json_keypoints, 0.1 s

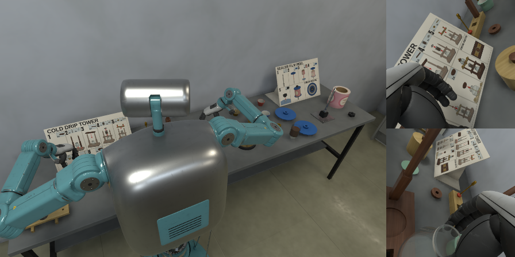R 383 -381 228, 0 0 -100, 50 87 0, 45, tips 15 13 124, 21 73 126, 4 74 125. L 404 341 221, 1 0 -100, -76 65 -1, 45, tips 15 -17 125, 21 -77 126, 4 -77 125. Base. Camera -527 160 1104, 68 -33 -65, -42 -91 2
{"right": {"points": [382.9, -380.8, 347.7, 367.0, -409.1, 227.7, 399.4, -352.8, 227.7], "thumb": [15.4, 13.4, 124.2], "index": [20.9, 73.2, 125.5], "middle": [3.9, 73.7, 125.4]}, "left": {"points": [402.9, 341.4, 341.3, 378.8, 362.1, 221.1, 428.3, 320.1, 221.5], "thumb": [15.4, -16.8, 124.6], "index": [21.3, -76.7, 126.0], "middle": [3.8, -76.9, 125.0]}, "base": [0.0, 0.0, 0.000]}

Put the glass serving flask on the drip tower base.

{"right": {"points": [382.6, -382.1, 347.9, 370.4, -403.9, 227.8, 395.4, -360.4, 227.9], "thumb": [15.4, 27.4, 122.3], "index": [21.2, 64.5, 123.2], "middle": [4.2, 68.3, 123.4]}, "left": {"points": [402.4, 340.3, 341.9, 378.4, 361.1, 221.7, 427.8, 319.2, 222.0], "thumb": [15.5, -16.9, 124.6], "index": [21.3, -76.8, 125.9], "middle": [3.9, -76.9, 125.0]}, "base": [-0.3, 22.0, 0.000]}
